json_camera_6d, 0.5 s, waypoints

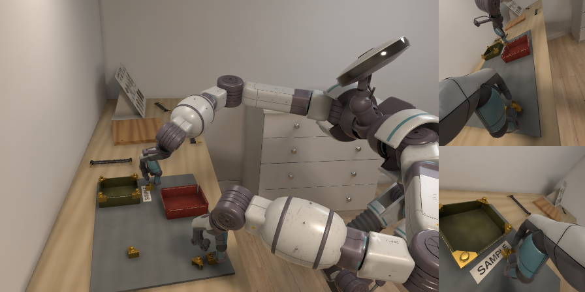R -265 140 1462, -4 93 38, -61 -32 73, 12, tips 24 35 133, 26 82 136, 8 54 93. L -29 310 1078, -1 92 39, 66 30 -69, 13, tips 24 -34 134, 26 -81 136, 8 -54 93. Base. Camera 744, 3 -92 -39
{"right": {"position": [-0.265, 0.140, 1.462], "rotation": [-0.793, 0.197, -0.577, -0.608, -0.322, 0.726], "gripper": 0.012, "thumb": [0.024, 0.035, 0.133], "index": [0.026, 0.082, 0.136], "middle": [0.008, 0.054, 0.093]}, "left": {"position": [-0.029, 0.310, 1.078], "rotation": [0.754, -0.247, 0.609, 0.657, 0.303, -0.690], "gripper": 0.013, "thumb": [0.024, -0.034, 0.134], "index": [0.026, -0.081, 0.136], "middle": [0.008, -0.054, 0.093]}, "base": [0.000, 0.000, 0.000]}

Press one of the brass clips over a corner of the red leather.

{"right": {"position": [-0.266, 0.146, 1.465], "rotation": [-0.792, 0.194, -0.579, -0.609, -0.323, 0.724], "gripper": 0.012, "thumb": [0.024, 0.035, 0.133], "index": [0.026, 0.082, 0.136], "middle": [0.008, 0.054, 0.093]}, "left": {"position": [-0.028, 0.315, 1.082], "rotation": [0.754, -0.248, 0.608, 0.657, 0.304, -0.690], "gripper": 0.013, "thumb": [0.024, -0.034, 0.134], "index": [0.026, -0.081, 0.136], "middle": [0.008, -0.054, 0.093]}, "base": [0.000, 0.000, 0.000]}
